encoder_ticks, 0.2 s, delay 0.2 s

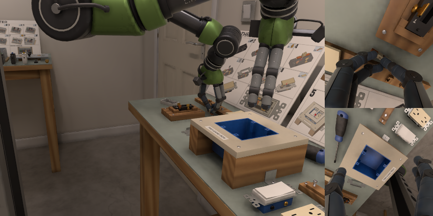R joints 29 0 110 37 -93 119, 461 -360 177, -1 0 -100, -77 -64 1, 126, tips 0 -75 146, 12 74 147, -12 74 147. L joints -32 39 27 -26 -92 -30, 564 -12 22, 14 -1 -99, -34 94 -6, 0, tips 0 11 145, 12 -11 147, -12 2 139. Torso joints 803. Base. Camera 80 -762 310, 35 88 -32, 93 -37 2
2382,2051,3298,2468,986,3397,126,0,-75,146,12,74,147,-12,74,147,1686,2488,2351,1748,999,1709,0,0,11,145,12,-11,147,-12,2,139,803,0,0,2048

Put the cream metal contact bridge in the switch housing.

2382,2051,3299,2468,986,3397,126,0,-75,146,12,74,147,-12,74,147,1685,2456,2435,1744,954,1681,0,0,8,144,12,-6,145,-12,2,139,803,0,0,2048
